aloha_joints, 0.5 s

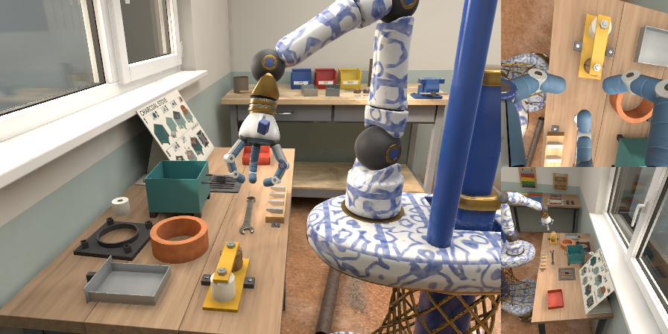R joints -33 -9 -10 128 21 49 31, 350 199 203, 10 36 -93, 94 -34 -3, 46, tips 0 -31 133, 27 15 132, -27 15 132. Torso joints 513. Base. Camera 251 930 523, 13 -92 -36, -99 -13 -2
[-0.583, -0.151, -0.177, 2.229, 0.365, 0.849, 0.542, 0.32, 0.000, -0.031, 0.133, 0.027, 0.015, 0.132, -0.027, 0.015, 0.132, 0.513, 0.000, 0.000, 0.000]

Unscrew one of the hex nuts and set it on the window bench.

[-0.714, -0.012, -0.010, 2.237, 0.114, 0.318, 0.774, 0.32, 0.000, -0.031, 0.133, 0.027, 0.015, 0.132, -0.027, 0.015, 0.132, 0.514, 0.000, 0.000, 0.000]
